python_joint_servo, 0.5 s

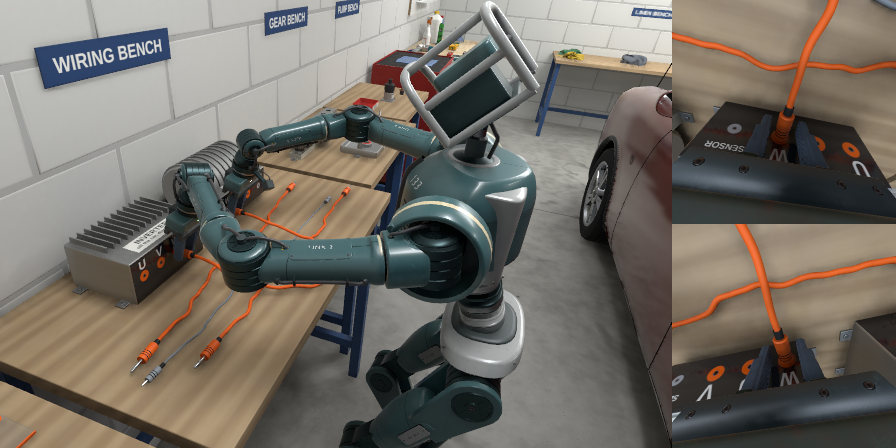R joints 96 14 -103 62 -91 72 -132, 628 -81 68, 27 1 -96, -2 100 0, 34. L joints 83 24 -79 68 71 -85 43, 625 149 67, 25 1 -97, 0 100 1, 34. Torso joints 377. Base. Camera 4 875 685, 28 -82 -50, -93 -35 6
right.servo_j([1.679, 0.247, -1.795, 1.088, -1.588, 1.259, -2.299])
right.gripper.move(0.034)
left.servo_j([1.454, 0.417, -1.373, 1.184, 1.235, -1.486, 0.747])
left.gripper.move(0.034)
torso.move(0.377)
base.move(0.000, 0.000, 0.000)

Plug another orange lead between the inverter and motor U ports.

right.servo_j([1.733, 0.296, -1.790, 1.185, -1.583, 1.308, -2.191])
left.servo_j([1.484, 0.444, -1.354, 1.252, 1.240, -1.553, 0.847])
